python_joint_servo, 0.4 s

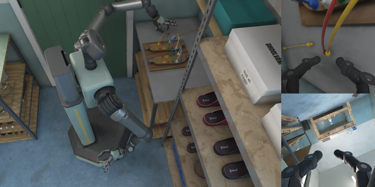R joints 36 29 -136 69 -70 41 -126, -78 -310 412, -99 9 -7, -11 -95 30, 22, tips 0 -21 145, 23 103 129, 0 19 147, -23 103 129. L joints 107 47 -100 72 -63 7 97, 752 330 846, 51 -20 -83, -78 30 -55, 30, tips 0 25 145, 23 -102 129, 0 -23 147, -23 -98 133. Torso joints 481. Base. Camera -77 -852 2089, 26 47 -84, 90 -42 4
right.servo_j([0.636, 0.504, -2.376, 1.196, -1.214, 0.711, -2.202])
right.gripper.move(0.022)
right.move_thumb(0.000, -0.021, 0.145)
right.move_index(0.023, 0.103, 0.129)
right.move_middle(0.000, 0.019, 0.147)
right.move_ring(-0.023, 0.103, 0.129)
left.servo_j([1.873, 0.823, -1.738, 1.253, -1.097, 0.128, 1.697])
left.gripper.move(0.030)
left.move_thumb(0.000, 0.025, 0.145)
left.move_index(0.023, -0.102, 0.129)
left.move_middle(0.000, -0.023, 0.147)
left.move_ring(-0.023, -0.098, 0.133)
torso.move(0.481)
base.move(0.000, 0.000, 0.000)

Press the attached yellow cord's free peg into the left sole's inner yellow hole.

right.move_middle(0.000, 0.019, 0.146)
left.servo_j([1.830, 0.786, -1.743, 1.192, -1.060, 0.131, 1.676])
left.gripper.move(0.026)
left.move_thumb(0.000, 0.022, 0.144)
left.move_index(0.023, -0.103, 0.130)
left.move_middle(0.000, -0.019, 0.146)
left.move_ring(-0.023, -0.102, 0.129)
